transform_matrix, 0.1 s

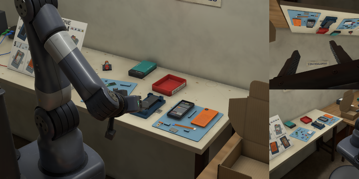R 240 -155 243, 79 33 -52, -50 83 -24, 71. Camera -560 -1029 963, 59 64 -49, 72 -69 -4
matrix: -0.352 -0.503 0.789 0.240 -0.451 0.830 0.328 -0.155 -0.820 -0.241 -0.519 0.243; gripper: 0.071

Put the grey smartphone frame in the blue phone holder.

matrix: -0.264 -0.710 0.653 0.260 -0.691 0.612 0.386 -0.160 -0.673 -0.350 -0.651 0.212; gripper: 0.070
